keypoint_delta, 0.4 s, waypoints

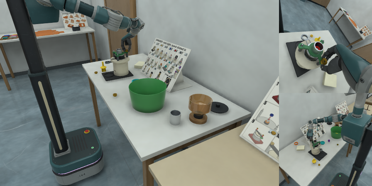R -114 394 1432, -1 100 0, -85 0 52, 20, tips 15 29 125, 24 65 126, 6 64 126, -10 40 66, -21 39 59. Base. Camera 1333, -2 48 88, 100 4 0

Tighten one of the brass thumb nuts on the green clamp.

R499501499484501503521501494t501519493i498491496m499492495r500500496l501501496 B500500500
